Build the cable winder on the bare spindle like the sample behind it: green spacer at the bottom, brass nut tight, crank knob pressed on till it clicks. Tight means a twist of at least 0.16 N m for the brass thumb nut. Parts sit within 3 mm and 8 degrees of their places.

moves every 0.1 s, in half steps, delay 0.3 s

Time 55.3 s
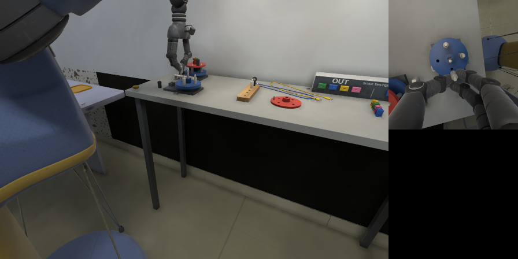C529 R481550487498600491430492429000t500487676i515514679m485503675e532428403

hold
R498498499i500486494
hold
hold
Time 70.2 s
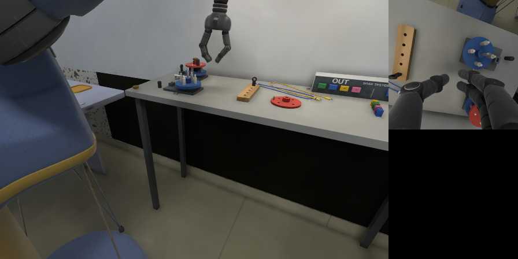C529 R524539488489599497403490522017t500480676i515520678m485519678e543426382

R595508490501462498500e489494515
R595506490501462498500
R593508491501462498500e500518520
R586512491501464498500e509532521
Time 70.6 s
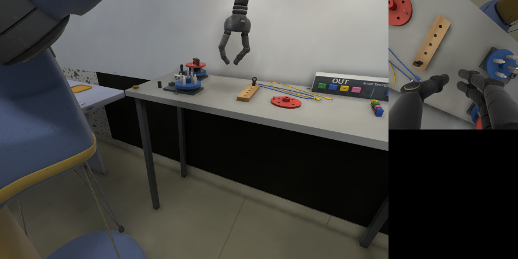C529 R542541486490599495401490498017t500480676i515520678m485519678e543425383

R560532493501474498500e514538519
R529542497501486498500
R509530499
hold
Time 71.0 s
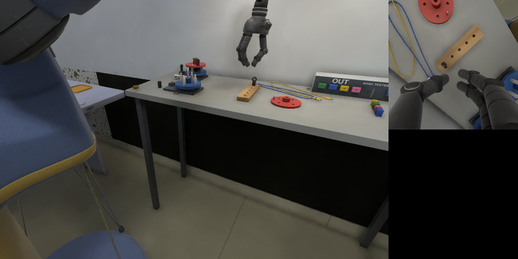C529 R562543485491599493405489471017t500480676i515520678m485519678e542427385

hold
hold
hold
hold
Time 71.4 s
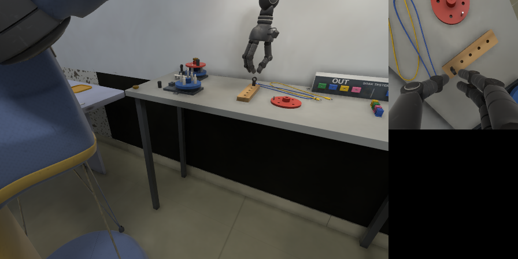C529 R567549484492599493407490465017t500480676i515520678m485519678e544431386

R495514502
R493530501
R493540501e517542511
R496536500e521548507
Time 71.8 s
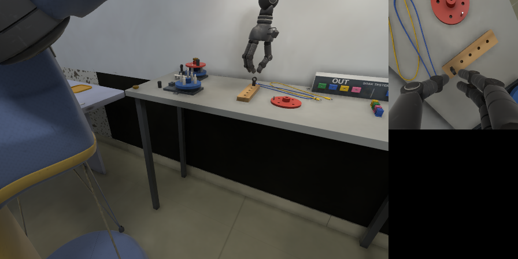C529 R566550484492599493407490465017t500480676i515520678m485519678e544431387

R496528498e518544508
R496518498
R496506500500498500500
hold
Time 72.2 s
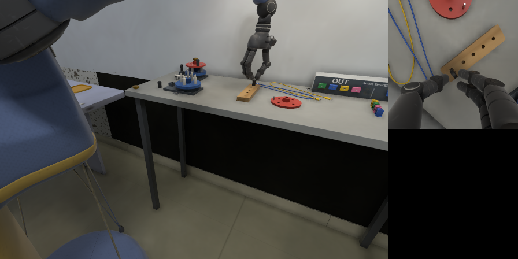C529 R566558484492599493407490465017t500480676i515520678m485519678e547437387

hold
hold
R498498499t500504500i500496500m500496500
Ri500495500m500495500
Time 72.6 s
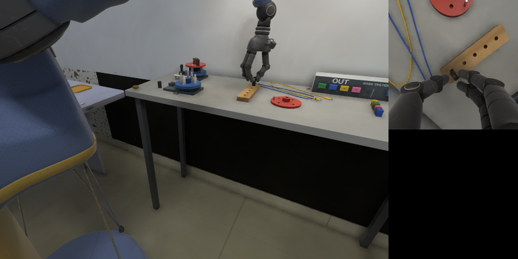C529 R566559485492599492407490465017t500480676i515520678m485519678e548439387

Rt500504500m500495500
R498496499500502500500t500504500i500495500m500495500
Rt500504500i500495500m500495500
Rt500504500i500495500m500495500
Rt500504500i500495500m500495500
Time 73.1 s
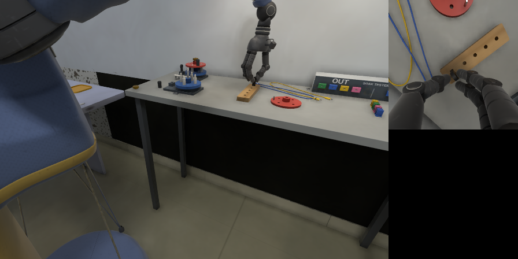C529 R566560484492599492407490465010t500483676i515516678m485515678e548439387

Rt500504500i500495500m500496500
Rt500502500i500499500m500499500
R497494501t500503498i500497498m500498498
R497480501t500506497i500494497m500496498
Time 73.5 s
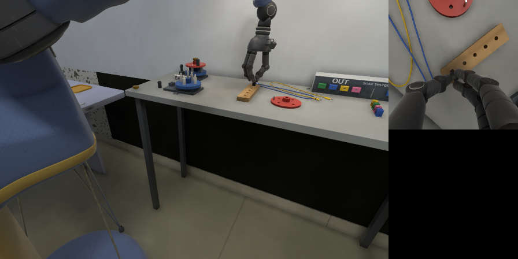C529 R566559484492599493407489466000t500488676i515510678m485509678e548440387

R496460500t500508496i500492496m500494497
R496428498
R496406500500498500500i500492497m500496498
R488400502500494500500
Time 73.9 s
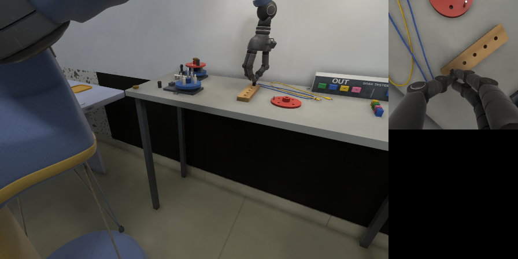C529 R566558485492599492407489465000t500490676i515510678m485506677e548439387

R477410503498490499500
R457430504498482499500e467454510
R432452506500472500500e470458509
R408472507500460500500
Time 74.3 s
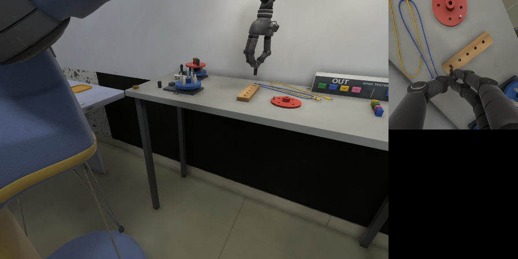C529 R565539484492599493408490463000t500491675i515509678m485504676e543427385

R390488508500452500500
R383496509500448500500
R381496510502446501500
R379496510502446501500
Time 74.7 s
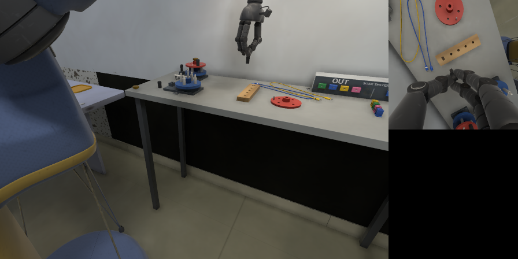C529 R553531486494599491416490446000t500491675i515509678m485504676e538420385

R380498508502446501500e464474524
R381496510502448501500
R381496510499448502500
R381496509499448502500
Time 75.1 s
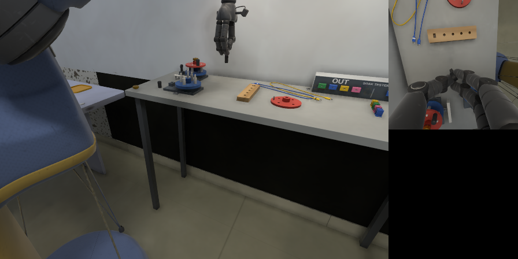C529 R529531487498600490443491419000t500491675i515509678m485504676e532414388

R381496509501446503500
R381496509502446501500e454478531
R381498509502448501500e451478534
R383500509502450501500e450482535
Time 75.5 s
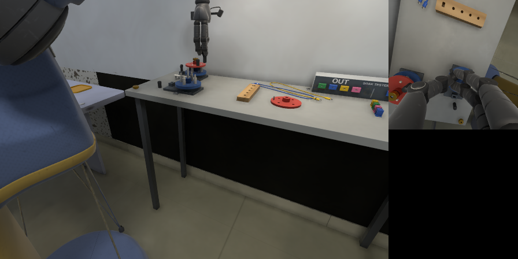C529 R504531489502600490477491403000t500491675i515509678m485504676e523408394

R392504509501452503500
R422520506499464502500
R449540502499478502500
R476556501502490501500
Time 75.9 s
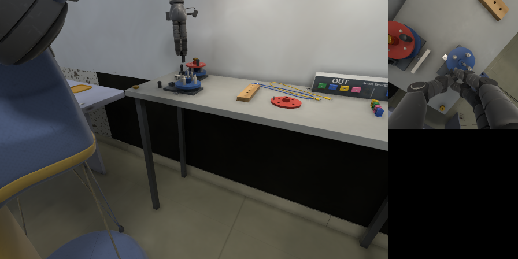C529 R480531491506600493516492402000t500491675i515509678m485504676e512403400

R491566501
R498568499e514540528
R496564498
R496538498
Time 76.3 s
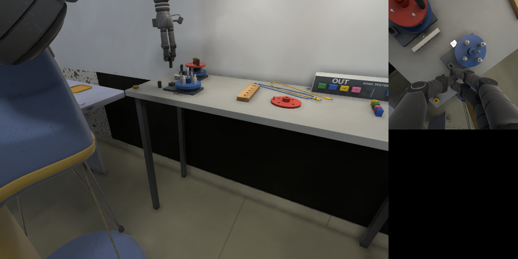C529 R468539492507600494534492406000t500491675i515509678m485504676e509405407

hold
R497498501500500500500
hold
hold
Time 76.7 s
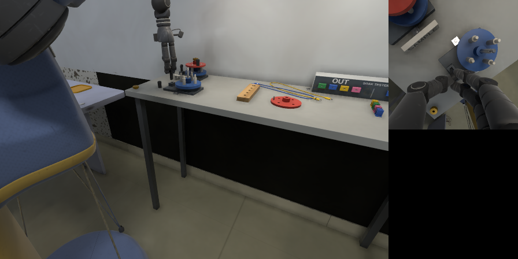C529 R468552492507600494534492406000t500491675i515509678m485504676e511412412

R496502500498500499500
R492506499496500498500
R492510499496502498500
R494510500
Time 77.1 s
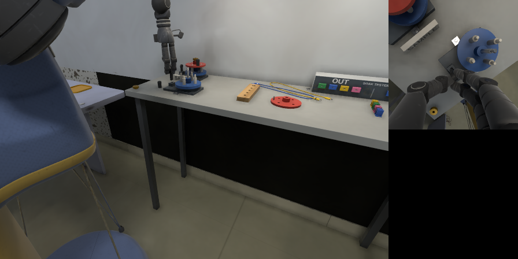C529 R468552492506600494534492406000t500491675i515509678m485504676e511412412

R496510498498500499500
R498508499
R498506499i500493497
hold
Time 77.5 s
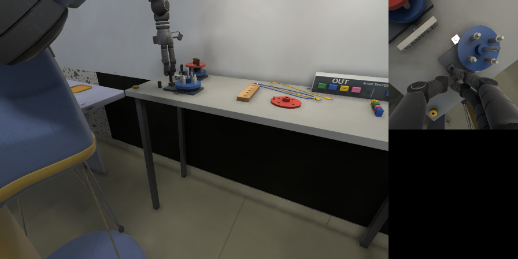C529 R467554492507599492533490406000t500491675i515509678m485504676e510414415

hold
R496496498
R496490498
R498484499
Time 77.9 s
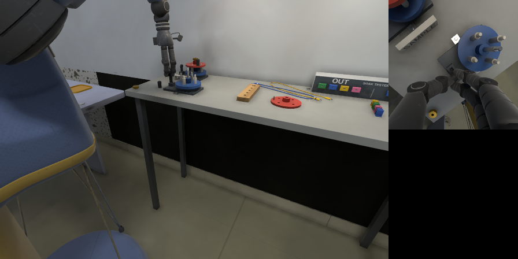C529 R467554492507599492534490406000t500491675i515509677m485504676e509414415

R498480499
hold
hold
hold
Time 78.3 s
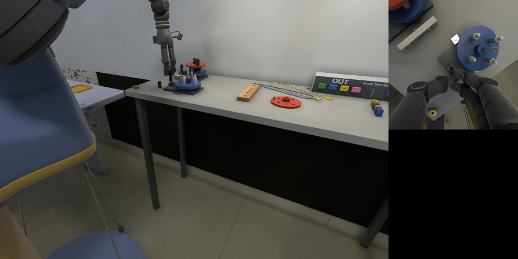C529 R467552492507599491534490406000t500491675i515509678m485504676e509413414

R496502500499500497500
R493506497497498497500
R491508496
R492510499499498497500
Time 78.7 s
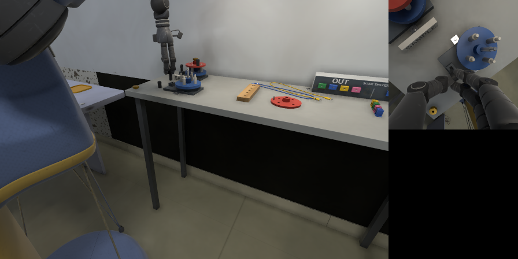C529 R467552492508599491534489406000t500491675i515509678m485504676e509412414

R494510500
R496510500
R498506499
hold
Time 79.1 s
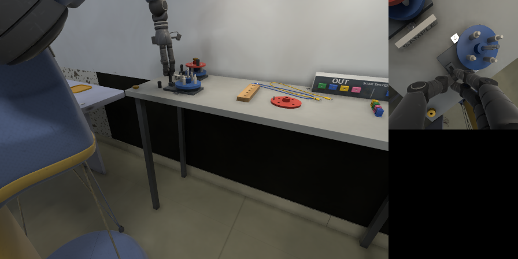C529 R466554491509599490535488407000t500491675i515509678m485504676e507413416

hold
hold
R496496498
R496490498
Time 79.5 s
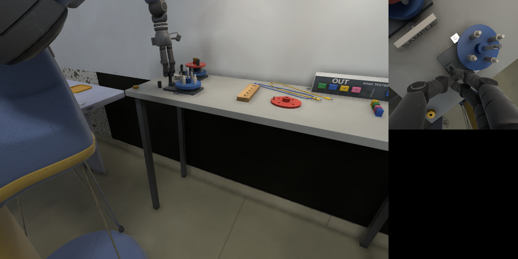C529 R467555491510599490534488407000t500492675i515509678m485504676e507413417

R497484501
R497480501
hold
hold
hold
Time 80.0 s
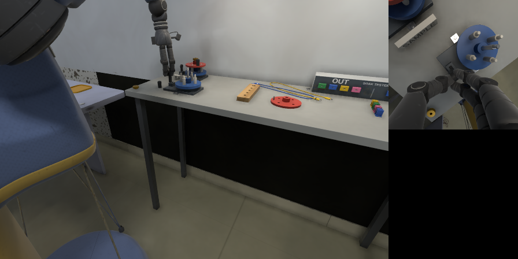C529 R466553491509599490535487407000t500491675i515509678m485504676e507413416

hold
R494502498499500497500
R493506497
R492508499499500497500
R496508500499500497500e488504512
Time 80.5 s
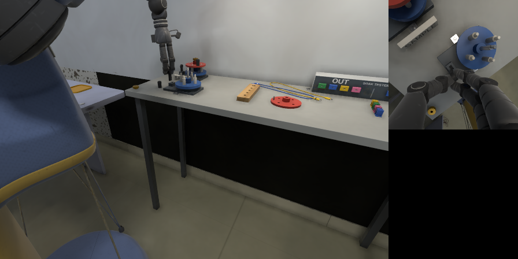C529 R466552491509599490535488407000t500491675i515509678m485504676e507412415

R496510498
R496510498
hold
hold
